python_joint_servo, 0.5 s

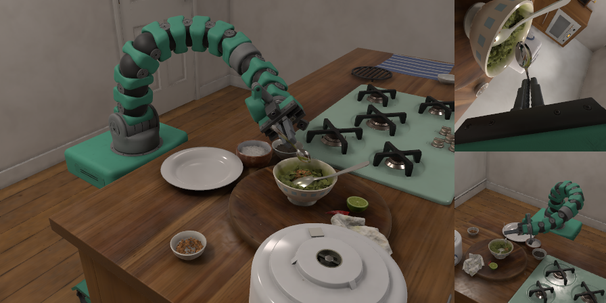R joints 8 6 -36 25 -35 11 161, 673 -67 1070, 67 -73 -13, 60 42 69, 5. Torso joints 209. Camera 1066 -812 1509, -53 69 -49, 79 61 0
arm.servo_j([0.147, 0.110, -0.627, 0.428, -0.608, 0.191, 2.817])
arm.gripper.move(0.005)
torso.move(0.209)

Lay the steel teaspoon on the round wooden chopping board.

arm.servo_j([0.040, 0.127, -0.385, 0.404, -0.655, 0.255, 2.673])
arm.gripper.move(0.000)
